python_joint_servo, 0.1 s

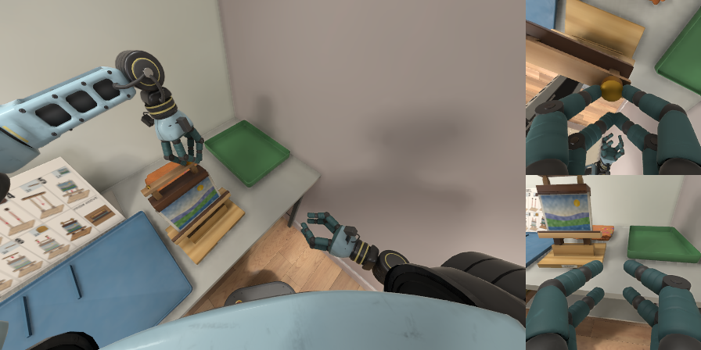R joints -53 -3 21 129 98 -61 -8, 297 -184 166, 71 67 -21, 68 -73 0, 22, tips 19 -19 131, 19 19 131, -19 19 131, -19 -19 131. L joints 95 37 -88 87 -74 94 21, 484 129 326, -16 -14 -98, 86 -51 -7, 19, tips 19 15 130, 19 -20 131, -19 -3 130, -19 6 130. Torso joints 784. Base. Camera 125 -12 695, 58 -10 -81, -17 -99 0
right.servo_j([-0.930, -0.059, 0.369, 2.245, 1.715, -1.057, -0.136])
right.gripper.move(0.022)
right.move_thumb(0.019, -0.019, 0.131)
right.move_index(0.019, 0.019, 0.131)
right.move_middle(-0.019, 0.019, 0.131)
right.move_ring(-0.019, -0.019, 0.131)
left.servo_j([1.656, 0.639, -1.538, 1.524, -1.288, 1.649, 0.374])
left.gripper.move(0.019)
left.move_thumb(0.019, 0.015, 0.130)
left.move_index(0.019, -0.020, 0.131)
left.move_middle(-0.019, -0.003, 0.130)
left.move_ring(-0.019, 0.006, 0.130)
torso.move(0.784)
base.move(0.000, 0.000, 0.000)

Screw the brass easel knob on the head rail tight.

right.servo_j([-0.931, -0.059, 0.370, 2.245, 1.716, -1.057, -0.137])
right.move_index(0.019, 0.019, 0.132)
left.servo_j([1.654, 0.645, -1.534, 1.533, -1.288, 1.645, 0.349])
left.gripper.move(0.004)
left.move_thumb(0.019, -0.013, 0.114)
left.move_index(0.019, 0.024, 0.101)
left.move_middle(-0.019, 0.036, 0.094)
left.move_ring(-0.019, -0.033, 0.096)
